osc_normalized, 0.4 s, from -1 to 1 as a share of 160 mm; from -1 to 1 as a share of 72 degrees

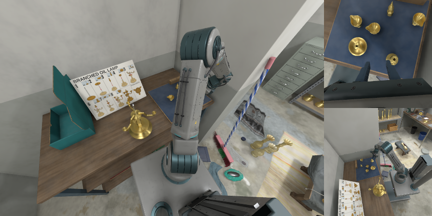R 387 -359 121, 35 19 -92, 44 -90 -1, 42. Base. Head -25 52. Camera -8 118 679, 56 -26 -79, -42 -91 0

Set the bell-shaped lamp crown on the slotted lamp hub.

[0.042, -0.280, -0.092, 0.009, -0.022, -0.068, 0.19, 0.000, 0.000, 0.000, 0.000, 0.000]
